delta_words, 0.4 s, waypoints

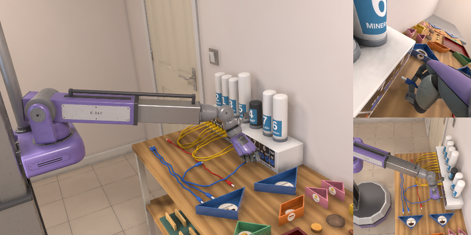R 232 736 1238, 17 96 23, 44 13 -89, 0, tips 18 37 103, 19 60 105, 7 32 69, -8 29 63, -17 31 56. Base. Camera 767, -4 38 92, 99 11 0

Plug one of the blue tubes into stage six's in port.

R right 16 away 6 tipnear 1 ccw 2 tipleft 1t501513490i502488493m500499499r499500499l501500501 B500500500
